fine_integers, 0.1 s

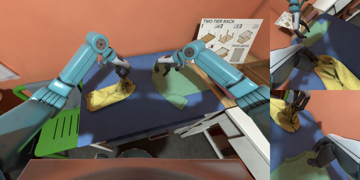R 591 -161 883, 0 0 -100, 71 70 0, 35, tips 15 22 124, 21 72 126, 4 72 126. L 530 74 904, -7 16 -98, -37 91 17, 0, tips 11 -49 120, 22 -49 123, 5 -58 126. Base. Head 0 55. Camera 155 0 1315, 57 0 -82, 0 -100 0
59065,-16057,88275,12065,28990,26,3458,1526,2238,12435,2121,7183,12557,396,7209,12571,53021,7414,90422,5944,-30327,-2644,0,1101,-4936,12043,2202,-4898,12290,509,-5782,12648,0,0,0,-10,9586

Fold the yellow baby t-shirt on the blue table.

59056,-16046,88281,12064,28993,36,3468,1548,2241,12447,2109,7113,12558,398,7217,12567,53765,5610,88750,5940,-30179,-3488,0,1919,-7233,10732,1943,-3422,11482,513,-4366,11869,0,-6,0,-21,9584
